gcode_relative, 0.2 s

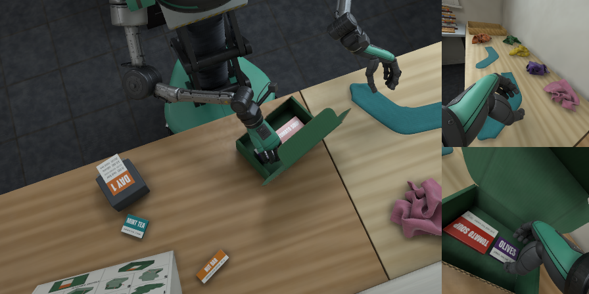R 559 26 854, 0 1 -100, 94 35 0, 60, tips 16 7 124, 21 83 125, 3 82 126, -13 82 122, -28 80 109. L 549 381 993, 70 -10 -71, -13 -99 1, 36, tips 15 -21 124, 21 -72 125, 4 -72 125, -12 -73 121, -27 -75 109. Base. Camera 992 -212 2180, -34 7 -94, 33 94 -5

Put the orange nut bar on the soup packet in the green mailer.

T1 G91 G1 X1.3 Y-10.5 Z41.3 A0.0 B0.0 C-0.5 S69.1
T1 M100 (thumb) -1.1 2.7 0.1
T1 M100 (little) 1.0 0.2 0.0
T2 G91 G1 X0.0 Y0.0 Z0.0 A0.0 B0.0 C0.0 S36.8
